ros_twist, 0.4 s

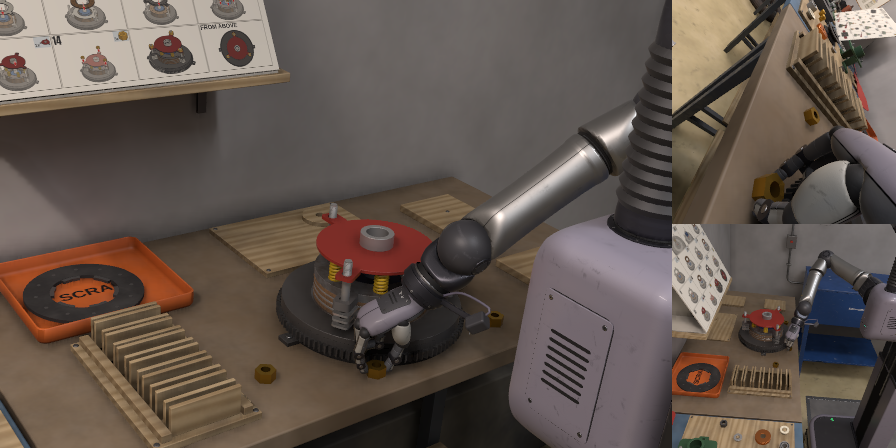R 417 -57 13, 13 -6 -99, 41 91 0, 11, tips 13 22 104, 13 53 105, 6 37 53, -8 35 47. Base. Camera -336 640 676, 71 -57 -41, -60 -80 8

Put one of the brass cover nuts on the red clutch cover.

twist: {linear: {x: -0.001, y: 0.000, z: 0.034}, angular: {x: 0.00, y: 0.00, z: 0.00}}
gripper: {position: 0.000}
thumb: {thumb_x: 0.000, thumb_y: 0.000, thumb_z: 0.000}
index: {index_x: 0.000, index_y: 0.000, index_z: 0.000}
middle: {middle_x: 0.000, middle_y: 0.000, middle_z: 0.000}
ring: {ring_x: 0.000, ring_y: 0.000, ring_z: 0.000}
cmd_vel: {linear: {x: 0.000, y: 0.000}, angular: {z: 0.000}}
